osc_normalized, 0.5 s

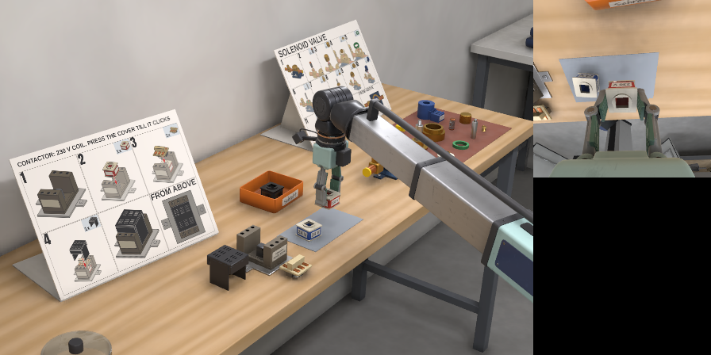R 394 -763 77, 0 0 -100, -75 -67 0, 43. Base. Camera 846 1037 1003, -15 -89 -43, -99 16 2

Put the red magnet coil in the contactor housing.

[0.562, 0.446, 0.134, -0.001, -0.001, 0.014, 0.33, 0.000, 0.000, 0.000]
